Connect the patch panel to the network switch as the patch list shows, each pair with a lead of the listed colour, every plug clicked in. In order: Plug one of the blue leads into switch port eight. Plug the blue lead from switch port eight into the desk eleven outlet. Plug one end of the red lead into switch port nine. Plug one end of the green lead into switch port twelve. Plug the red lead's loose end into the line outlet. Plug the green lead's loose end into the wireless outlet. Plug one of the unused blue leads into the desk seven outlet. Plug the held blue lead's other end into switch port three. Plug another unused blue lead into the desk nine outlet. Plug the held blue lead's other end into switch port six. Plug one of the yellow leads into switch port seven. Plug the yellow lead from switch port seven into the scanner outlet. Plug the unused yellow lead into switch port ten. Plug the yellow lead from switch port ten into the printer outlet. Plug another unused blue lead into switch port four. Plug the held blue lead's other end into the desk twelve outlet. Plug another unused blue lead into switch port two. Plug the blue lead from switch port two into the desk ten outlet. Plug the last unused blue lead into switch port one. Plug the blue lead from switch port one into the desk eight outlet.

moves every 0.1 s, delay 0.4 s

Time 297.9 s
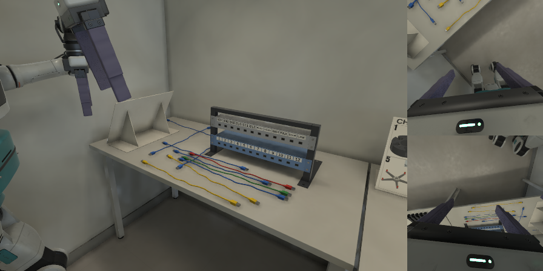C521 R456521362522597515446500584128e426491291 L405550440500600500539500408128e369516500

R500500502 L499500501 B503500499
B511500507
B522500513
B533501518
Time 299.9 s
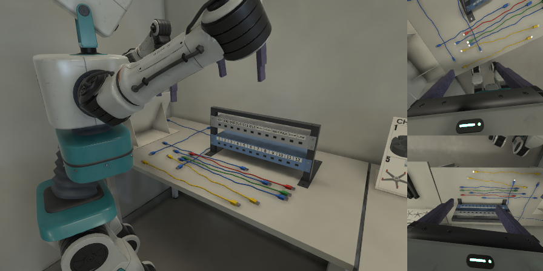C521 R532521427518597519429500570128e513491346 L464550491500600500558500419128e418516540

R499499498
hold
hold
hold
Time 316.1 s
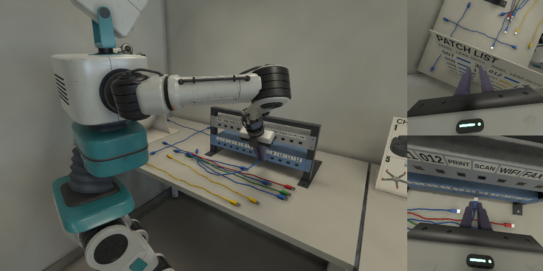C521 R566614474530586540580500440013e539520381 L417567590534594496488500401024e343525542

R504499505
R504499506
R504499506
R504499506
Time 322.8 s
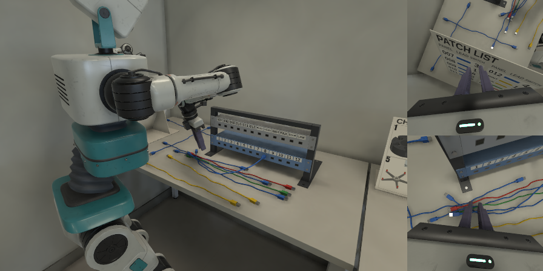C521 R501615503528595513541500409016e520525434 L417567590534594496488500401024e343525542

R502501486501531506500
R501502486502531505500
R501501486502530505500
R502502486502530504500
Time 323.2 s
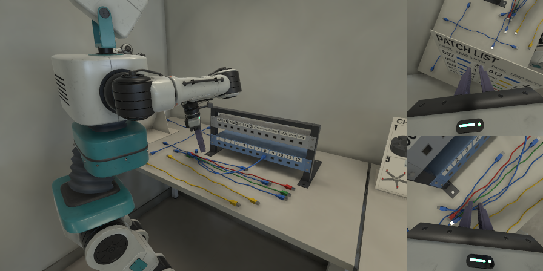C521 R502615496523597499494500400016e521527434 L417567590534594496488500401024e343525542

R502504485503528504500
R501504487503522503500
R502504491502516502500
R501503496501508501500
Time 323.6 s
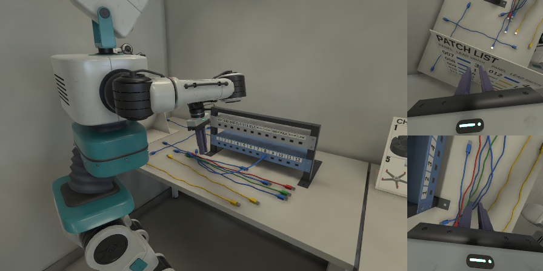C521 R503615490513599493449500414016e524529429 L417567590534594496488500401024e343525542

hold
hold
R496507502500500500496
R492514505
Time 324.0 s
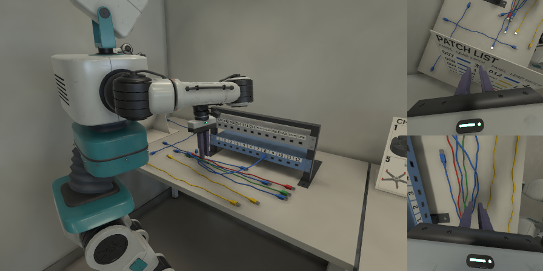C521 R503617485506600493422500437016e529531422 L417567590534594496488500401024e343525542

R489519507
R489521508500500500506
R492521505
R497517503
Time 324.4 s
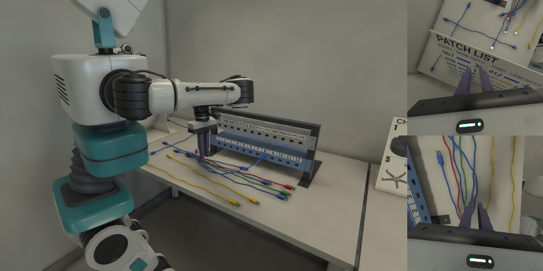C521 R503618485505600494421500438016e529532423 L417567590534594496489500401024e343525542

R500510503
R503504503
R503502502
R501503500
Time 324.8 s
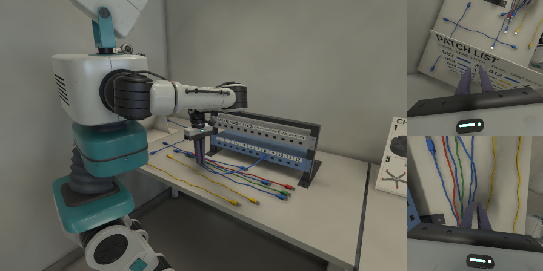C521 R499627488505600493421500439012e525537427 L417567590534594496489500401024e343525542

R501504500
hold
hold
R501503500500500500488
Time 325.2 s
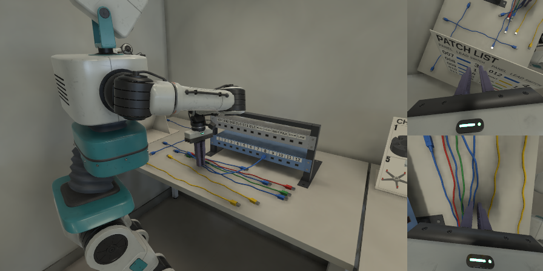C521 R499630489505600493421500438012e524539428 L417567590534594496488500401024e343525542

hold
hold
hold
hold
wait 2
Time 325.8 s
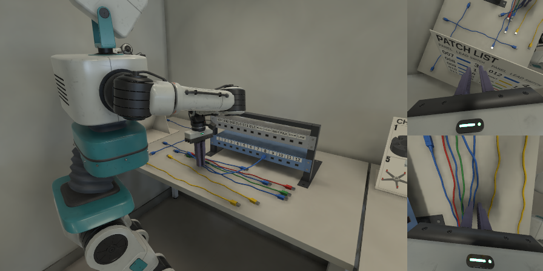C521 R499630489505600494421500438012e524539428 L417567590534594496488500401024e343525542

hold
R499503498
R498502498
R497502497
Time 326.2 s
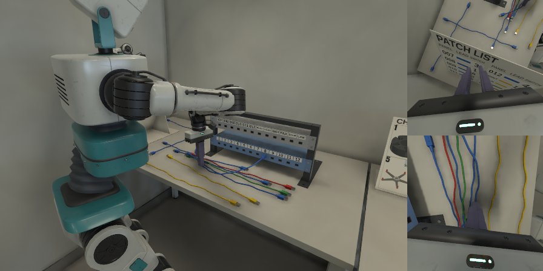C521 R499630489505600494421500438000e524539428 L417567590534594496489500401024e343525542

R496502496
R495502495499500500500
R496502495
hold
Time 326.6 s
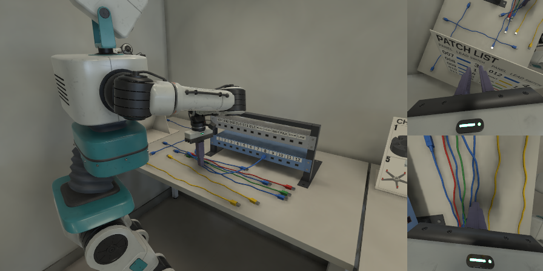C521 R499630489505600494421500439000e524539428 L417567590534594496489500401024e343525542

R499502498499500500514
R499499498e499497502
R499497498e500495501
R500494499
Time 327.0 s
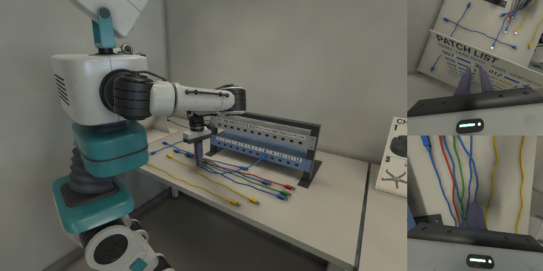C521 R498630488506600494421501439000e524539427 L417567590534594496489500401024e343525542

R500492500
hold
hold
hold
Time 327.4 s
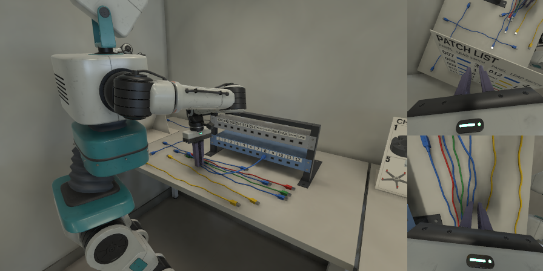C521 R497629487506600493421500438014e524538428 L417567590534594496488500401024e343525542

R502501502
R504501503
R503502502
R501503501
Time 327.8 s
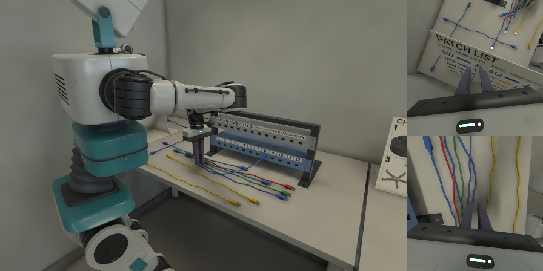C521 R497627487506600493421500439014e525537428 L417567590534594496488500401024e343525542

R500504500
R500505500
R500506500
R500506500
